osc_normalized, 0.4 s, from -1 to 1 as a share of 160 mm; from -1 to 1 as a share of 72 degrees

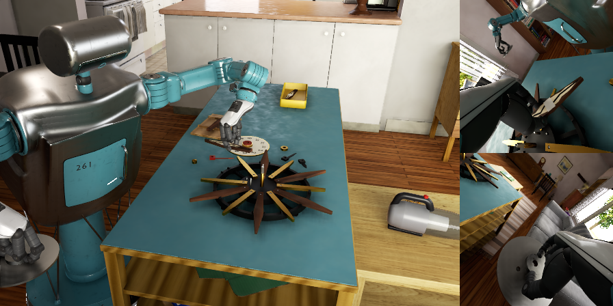R 519 -342 163, 1 0 -100, 91 42 0, 20, tips 17 22 107, 18 69 108, 6 45 62. L 438 317 122, 9 0 -100, -8 100 0, 8, tips 15 -31 123, 15 -63 125, 7 -45 62. Base. Camera 1141 -480 655, -59 66 -47, 74 67 1

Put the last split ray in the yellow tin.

[0.000, 0.000, 0.000, 0.000, 0.000, 0.000, 0.89, 0.000, 0.000, 0.000, 0.000, 0.000, 0.000, 0.000, 0.000, 0.000, -0.001, 0.000, 0.094, 0.000, 0.000, 0.000, 1.00, 0.000, 0.000, 0.000, 0.000, 0.000, 0.000, 0.000, 0.000, 0.000, 0.000, 0.000, 0.000]
